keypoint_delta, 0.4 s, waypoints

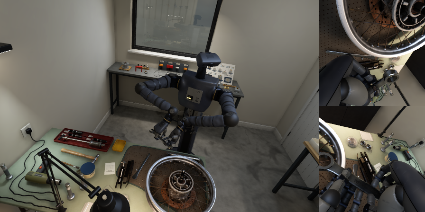R 97 885 940, 0 100 0, -78 0 -62, 6, tips 17 32 107, 18 61 108, 7 45 65, -10 42 57, -22 42 52. L 142 877 892, -78 0 -63, 0 -100 1, 0, tips 16 -38 124, 21 -52 126, 1 -53 125, -12 -54 121, -28 -51 110. Base. Camera 1157, 6 54 84, 99 -11 0

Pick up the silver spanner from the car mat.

R500502501509500506492500493t499490500i499510499m500499502r500500502l500500502 L500499500500500500500500500t507456472i497530483m504513493r501506497l502503499 B500500500
